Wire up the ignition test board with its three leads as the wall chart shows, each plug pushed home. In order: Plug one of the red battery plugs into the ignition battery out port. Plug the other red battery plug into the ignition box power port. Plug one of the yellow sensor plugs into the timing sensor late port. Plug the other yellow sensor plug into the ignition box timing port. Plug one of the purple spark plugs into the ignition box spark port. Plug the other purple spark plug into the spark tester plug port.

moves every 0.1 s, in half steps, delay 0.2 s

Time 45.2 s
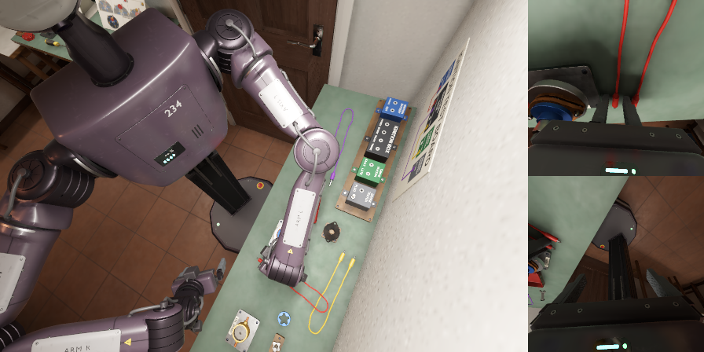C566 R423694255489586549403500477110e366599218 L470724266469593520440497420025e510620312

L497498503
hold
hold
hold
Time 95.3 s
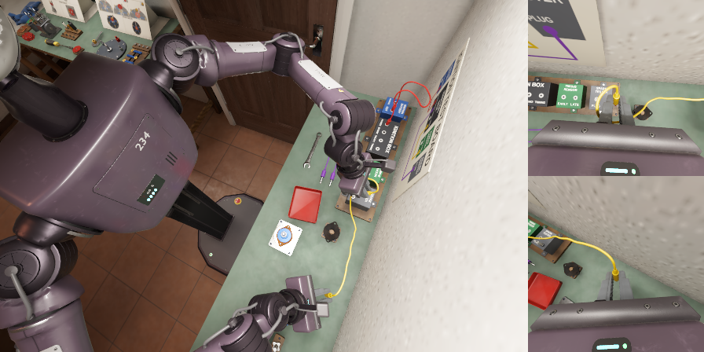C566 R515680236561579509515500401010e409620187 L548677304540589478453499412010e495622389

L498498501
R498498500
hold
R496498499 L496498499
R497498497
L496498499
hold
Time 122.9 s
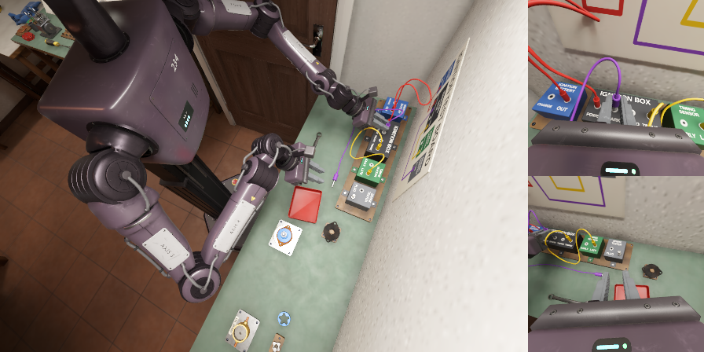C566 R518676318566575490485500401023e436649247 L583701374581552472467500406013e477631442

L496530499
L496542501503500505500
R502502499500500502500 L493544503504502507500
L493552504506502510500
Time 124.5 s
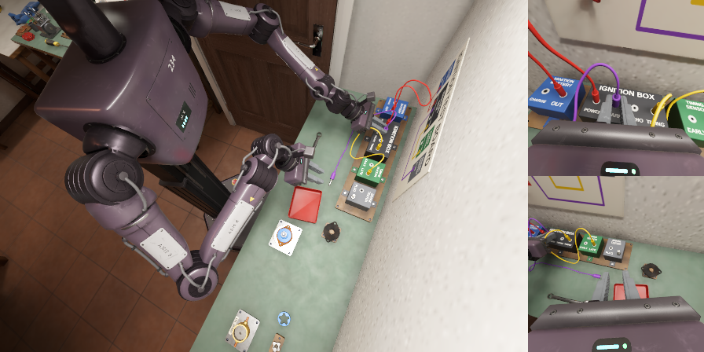C566 R518676318565575490485500401023e435650248 L583707374581551472467500406013e477633438

L498500500500500502500
L499496498
L499494498498498500500
L499492498
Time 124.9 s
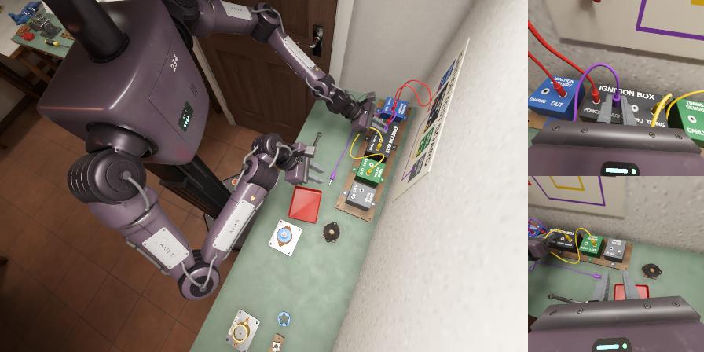C566 R518676318565575490485500401023e435650248 L583707374581551472467500406013e477633439

hold
hold
L499494498498500500513
L499496498
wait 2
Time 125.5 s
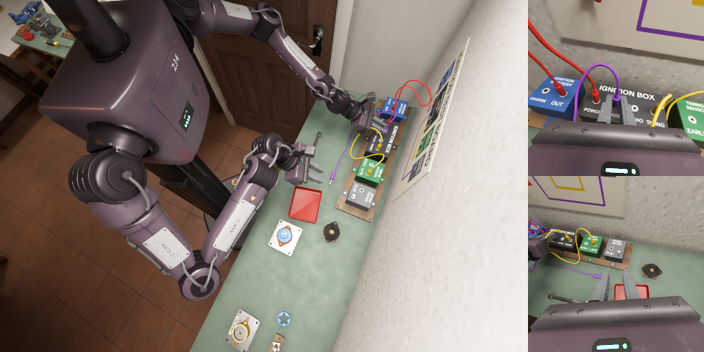C566 R518676318565575490485500401023e435650248 L583707374581551472467500405013e477633439

L498502500500500500500
L498502501
hold
hold
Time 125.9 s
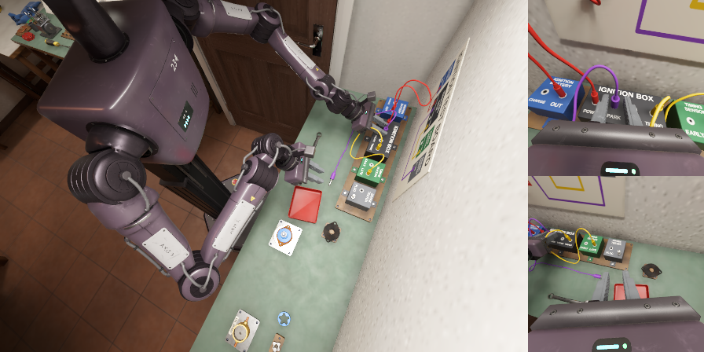C566 R518676318565575490485500401023e435650248 L583706373581551472467499405026e477633439

hold
hold
L485492503
L470484507
L447472514
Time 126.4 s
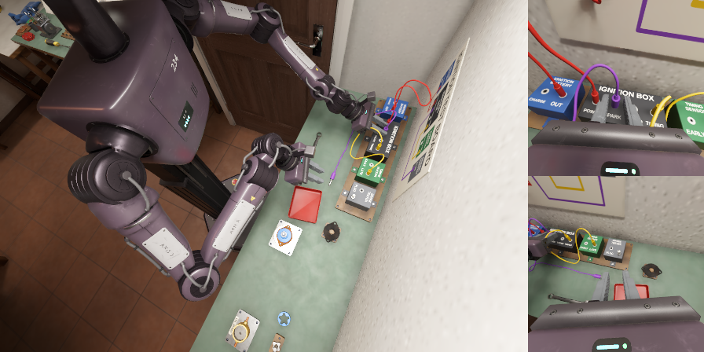C566 R518676318565575490485500401023e435650248 L582706374581551472467499405026e477633440

L424460517e472468557
R495498495 L407450513500500502500
R495496486 L397446502495498505500
R495494470 L396454486483494521500
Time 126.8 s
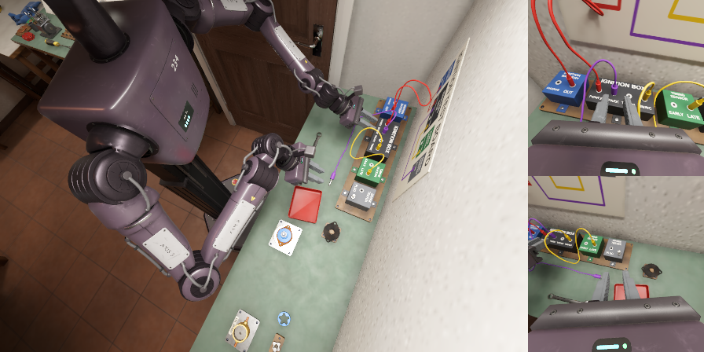C566 R517676318565575490485500401023e435650248 L567698377581552472468499405026e470626452

R495492453 L405464469468488538500
R492490447 L422476457462482549500
R492490447 L438488450460478556500
R494488447500500498500 L451498447463474559500
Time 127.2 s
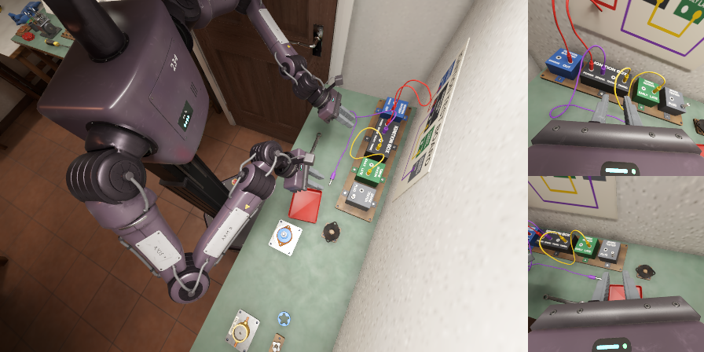C566 R516674309565575490485500401023e426651246 L546690372569564466479473406026e463620460

R494488449 L460506443467472562500
R493490451 L469512441469468561500
R492490455 L475518443473466561500
R492492463 L478524444475466562500
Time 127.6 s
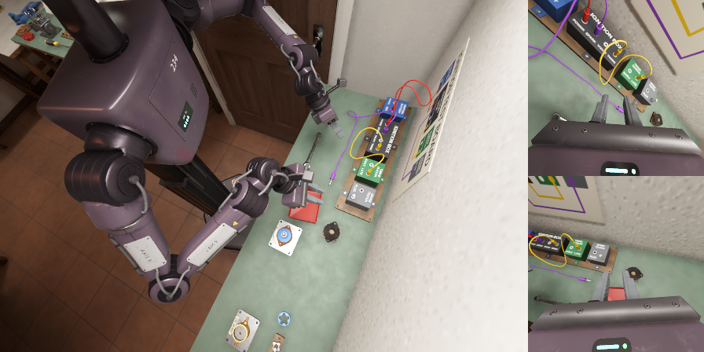C566 R515672298565575491486500401023e414653247 L538691360545580460518448417026e470624454

R494494474 L484526445479464561500e547526431
R495496485 L489532450485462562500
R497498493 L494536455488464561500
L496538464491466557500
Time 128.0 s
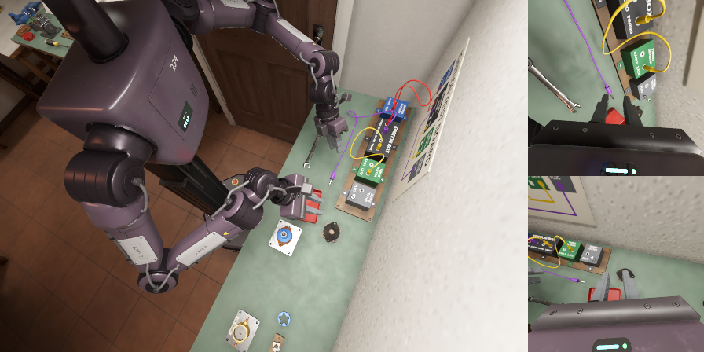C566 R514671292566575491486500401023e407655251 L534697348517588455562455436026e479630440

L498536475496468552500
L498532483498474545500
L498526491500480535500
L499516498501486523500
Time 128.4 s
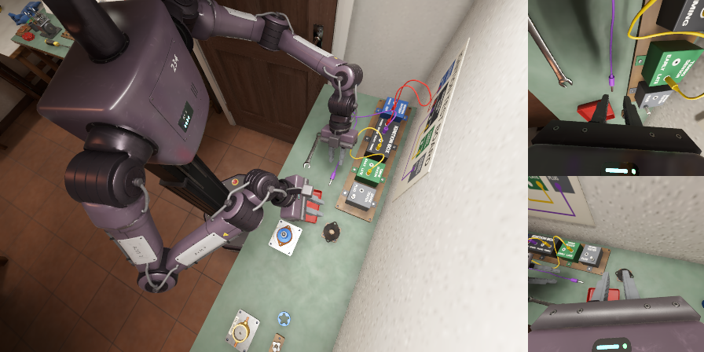C566 R515671291566575490485500401023e407655251 L534706341492587451588483456026e486633424

L498510500501492513500
L498504500501496504500
hold
hold
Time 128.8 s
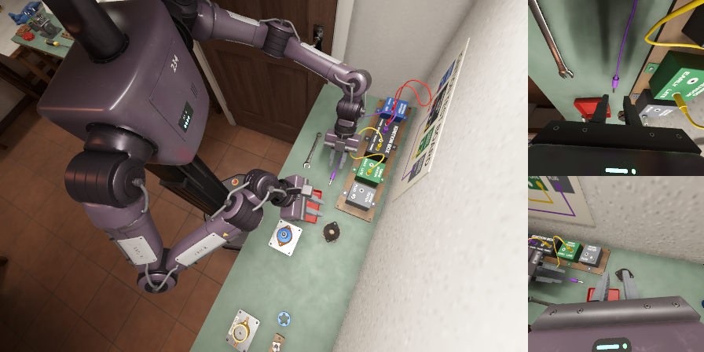C566 R515671291566575490485500401023e407655251 L534709341485586451593495463026e488633419

hold
hold
hold
L499500504
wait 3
